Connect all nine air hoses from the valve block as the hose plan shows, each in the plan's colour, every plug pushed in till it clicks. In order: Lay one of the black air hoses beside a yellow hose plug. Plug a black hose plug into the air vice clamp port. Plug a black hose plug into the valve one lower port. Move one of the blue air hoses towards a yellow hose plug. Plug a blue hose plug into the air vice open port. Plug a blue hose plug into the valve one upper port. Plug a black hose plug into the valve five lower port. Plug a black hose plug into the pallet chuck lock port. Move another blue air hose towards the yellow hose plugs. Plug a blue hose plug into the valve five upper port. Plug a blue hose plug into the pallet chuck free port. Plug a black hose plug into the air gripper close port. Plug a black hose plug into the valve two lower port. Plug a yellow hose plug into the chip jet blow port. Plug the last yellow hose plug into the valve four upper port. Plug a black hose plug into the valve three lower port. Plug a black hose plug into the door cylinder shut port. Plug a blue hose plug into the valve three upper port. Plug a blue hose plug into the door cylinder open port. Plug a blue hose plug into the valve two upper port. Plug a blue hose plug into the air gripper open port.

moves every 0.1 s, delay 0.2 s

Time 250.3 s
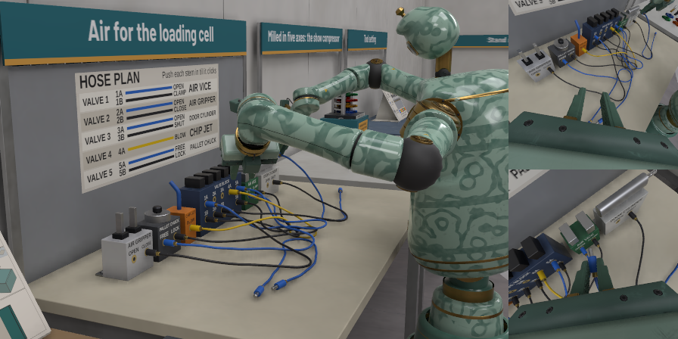C511 R514582733460582541572499570014e594519751 L494563576485564575598500520028e568545509

R475499451500492501500
R474502451500492501500
R472509453500490501500
R471517459500489500500
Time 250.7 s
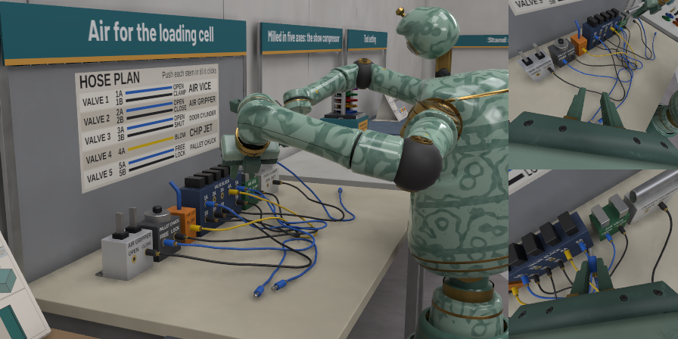C511 R504582712456582536563500578014e582519738 L494563576485564575598500520028e568545509

R471529471499488500500
R472538482499488501500
R477538490500490501500
R482532494500492501500
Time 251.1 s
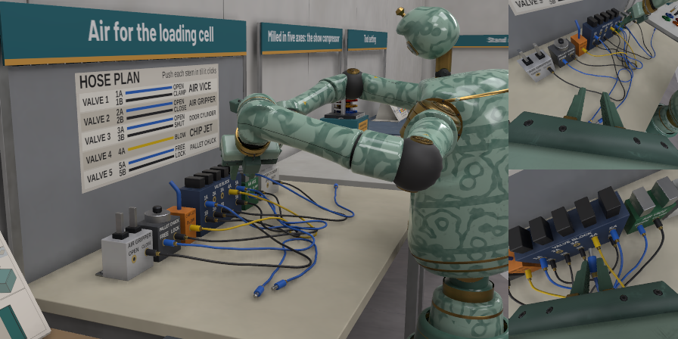C511 R492593698451583528550500587014e573529727 L494563575485564575598500520028e568545509

R486525497500493501500
R490518499500495501500
R495510500
hold
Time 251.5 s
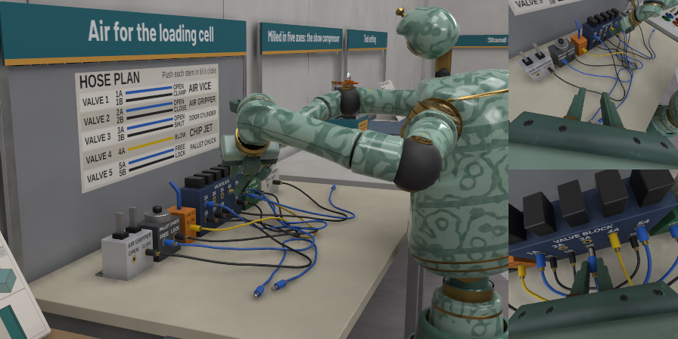C511 R485605696448582523541500591014e571539723 L494563575485564575598500520028e568545509

hold
hold
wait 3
R501499501
hold
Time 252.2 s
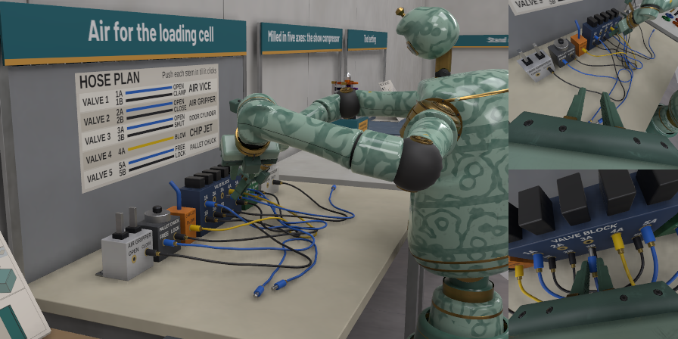C511 R485606696448582523540500592014e571539723 L494563575485564575598500520028e568545509

hold
hold
R498499501500499501500
R495499503500498501500
R493499503500498501500
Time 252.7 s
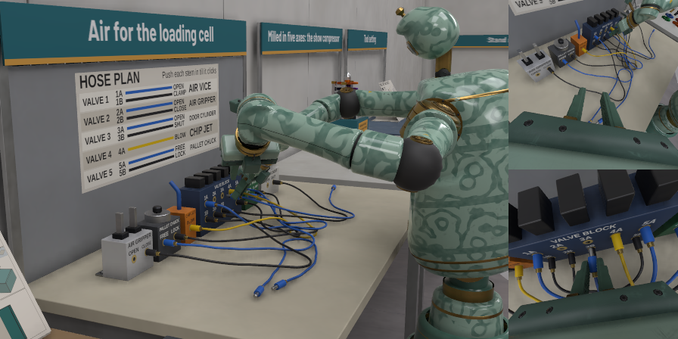C511 R484605696447582523540500592014e571539724 L494563575485564575598500520028e568545509

R493499503
R493499503
R493499504
R492499504
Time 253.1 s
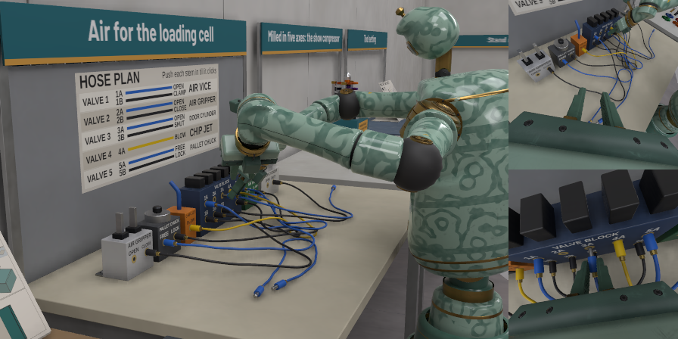C511 R482606697446582522538500592014e570541723 L494563575485564575598500520028e568545509

R491499506
R490499506
R491499506501500502500
R489499507
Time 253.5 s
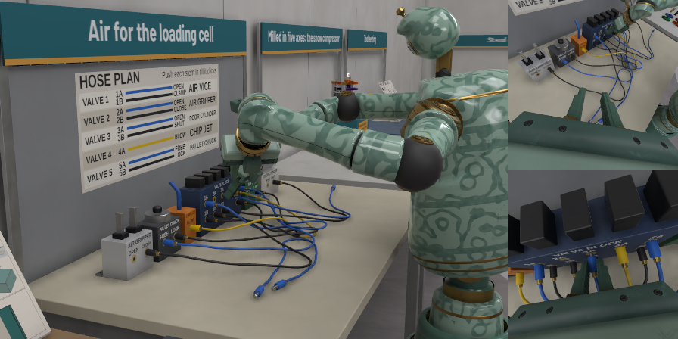C511 R479606698447582521538500592014e570542721 L494563575485564575598501520028e568545509

R489499507
R492499505501501502500
hold
hold
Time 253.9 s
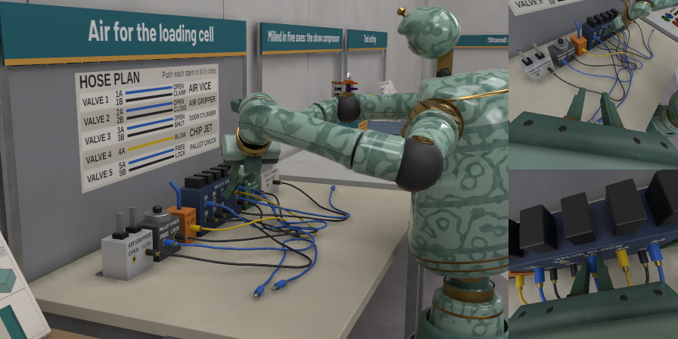C511 R478606698447582522538500592014e569543719 L494563575485564575598501520028e568545509

R495499504
R498499503501500502514
hold
hold
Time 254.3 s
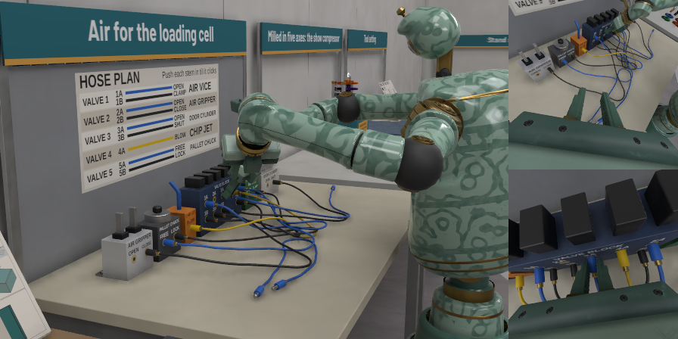C511 R478605699446581522538500592028e569542720 L494563575485564575598500520028e568545509

R502499499
R502498499
R501493500
R503489500
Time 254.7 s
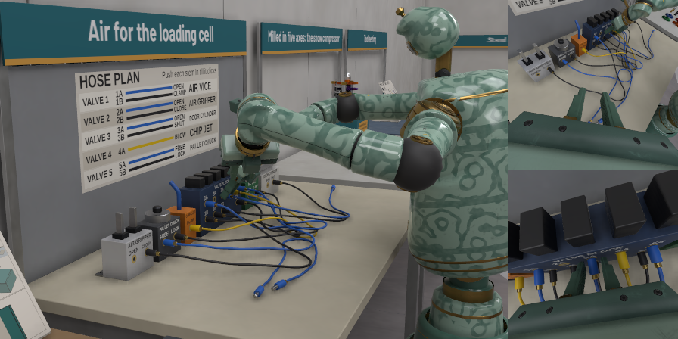C511 R478605699446581522538500592028e569542720 L494563575485564575598500520028e568545509

R511488499500501500500
R521489498500502500500
R533486499500504500500
R544483501500507500500
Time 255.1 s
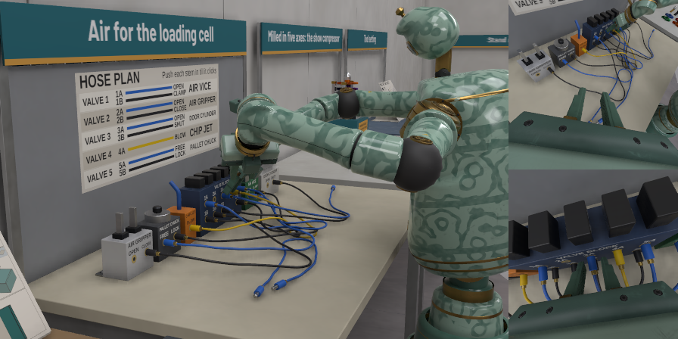C511 R484600699446581523540500592028e571538724 L494563575485564575598500520028e568545509

R550484509500510500500
R551487519500513499500
R548492530500515498500e521478524
R544496538500517498500e523484525
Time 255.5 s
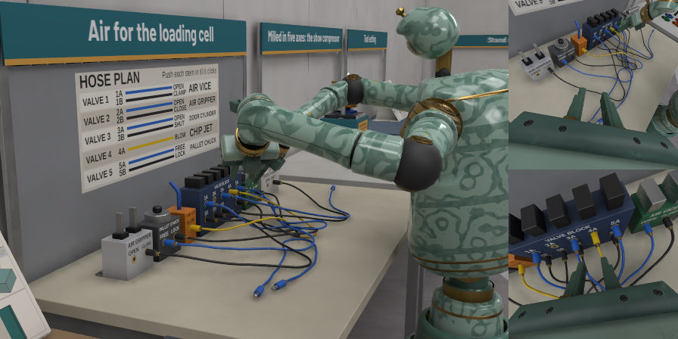C511 R501595703448580530551501586028e578528736 L494563575485564575598500520028e568545509

R541498543500518499500e524489525
R540500545500518499500
R539500546500518499500
R539500545500519499500
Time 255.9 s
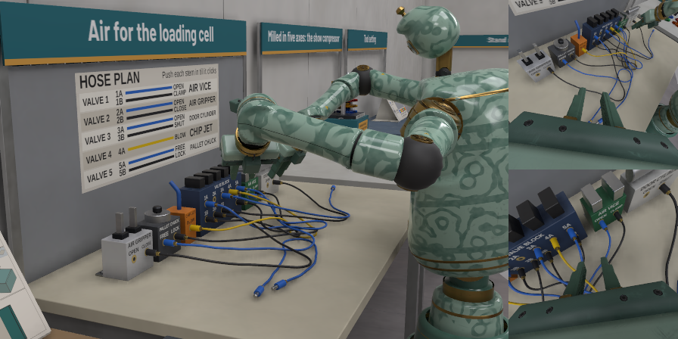C511 R518593720458581541570501571028e588523747 L494563575485564575598500520028e568545509

R539500545500519499500
R539500545500519499500
R539500545500518499500
R539500545500518499500
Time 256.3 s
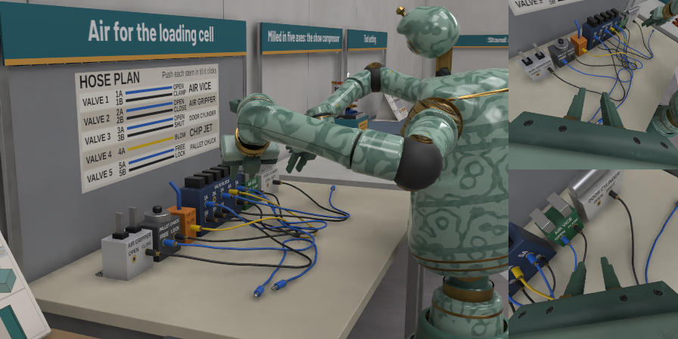C511 R533594739470581550586501550028e600522757 L494563575485564575598500520028e568545509

R539500545500518499500e533498516
R540500545500519499500
R540500544500519499500
R540501544500518499500
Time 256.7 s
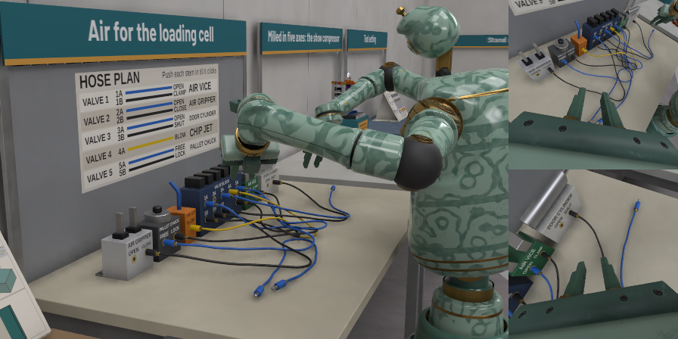C511 R549594758484582555596501527028e615522764 L494563575485564575598500520028e568545509

R539502543500518499500
R539505542500518499500
R536515536501516500500
R532523530501514500500
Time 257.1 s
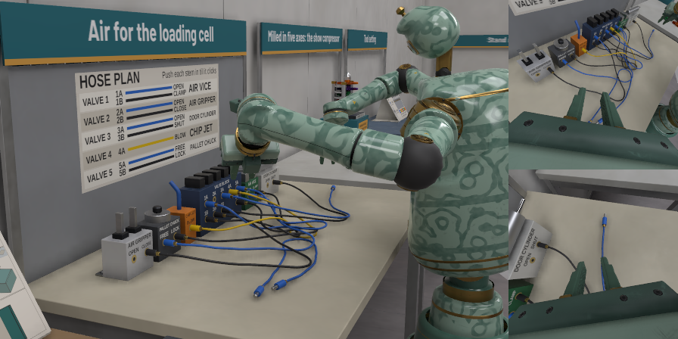C511 R565595777499582557600500501028e629525769 L494563575485564575598500520028e568545509

R524524520500510499500
R515519512500506500500e504505501
R507511505500503500500e501502500 Le500502500
R503503502
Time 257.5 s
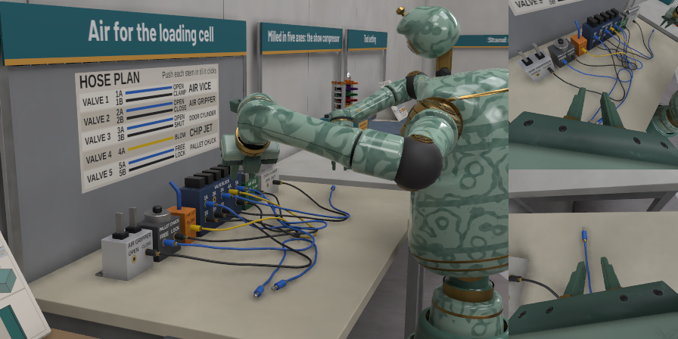C511 R575604786508582556599500486028e635529771 L494563576485564575598500520028e568545509

hold
hold
R500504507
R498509515501501500496
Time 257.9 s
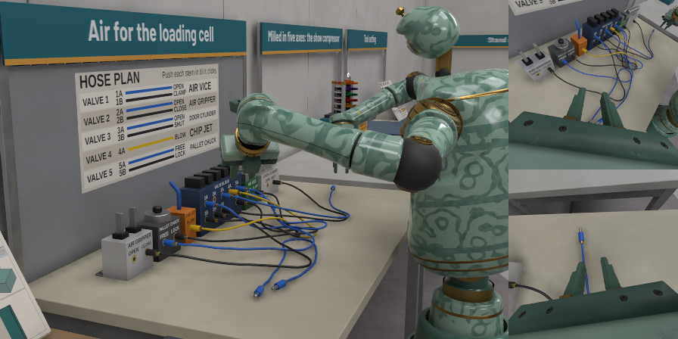C511 R576605787509582556599500485028e635530771 L494563575485564575598501520028e568545509

R497516526500502500500
R496521534500502500500
R496524539500502500500
R496524540501502501497
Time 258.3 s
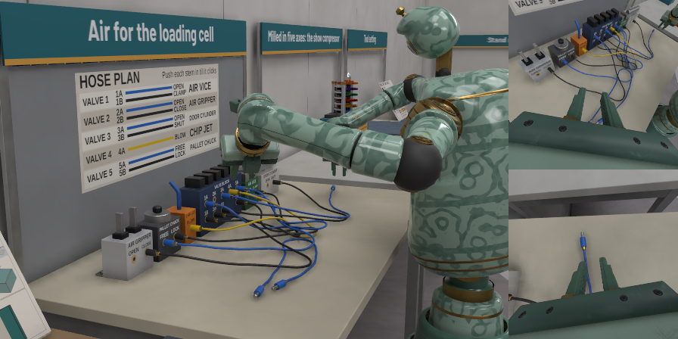C511 R574611797510582556598500482024e633533771 L494563575485564575598500520028e568545509

R496523534501502501500
R497521525
R498517513500501501500
R499513504
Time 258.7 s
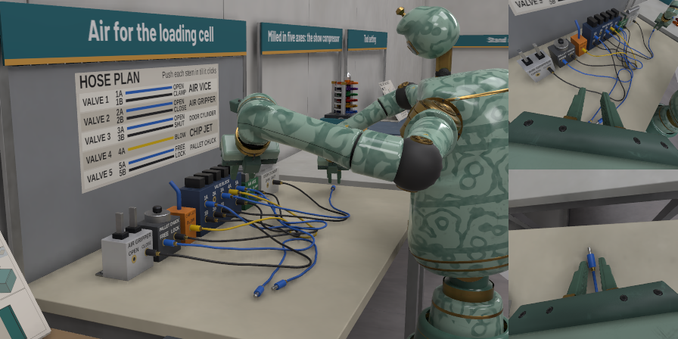C511 R572621811512582556598500479021e628540770 L494563576485564575598500520028e568545509

R500510500
R501508500
R500505500
hold
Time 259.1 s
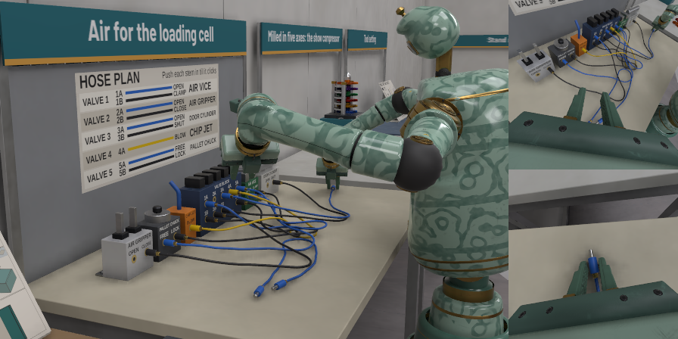C511 R572626812512582556598500479021e626542770 L494563575485564575598500520028e568545509

hold
R500498499500499500497
R501496498500498500500
R501496498500499500494
